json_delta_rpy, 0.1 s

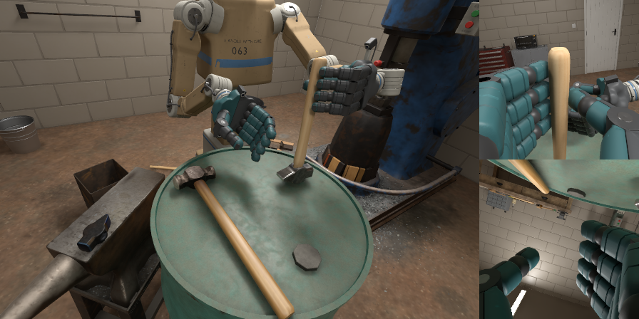R 631 -311 325, 97 -12 -21, 5 96 -28, 55, tips 0 -42 180, 43 39 184, 14 39 184, -14 39 184, -43 39 184. L 660 -143 464, -11 -99 0, -99 11 -9, 20, tips 0 24 179, 43 -21 183, 14 -21 183, -14 -21 183, -43 -21 183. Camera 1063 -627 647, -68 45 -58, 50 86 9

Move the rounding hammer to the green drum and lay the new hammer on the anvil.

{"right": {"position": {"x": -3.0, "y": 8.9, "z": 2.8}, "rotation": {"roll": 1.1, "pitch": -0.3, "yaw": 0.5}, "grip": 0.36}, "left": {"position": {"x": 5.5, "y": -0.1, "z": 0.0}, "rotation": {"roll": 0.4, "pitch": 1.0, "yaw": 0.0}, "grip": 0.04}}
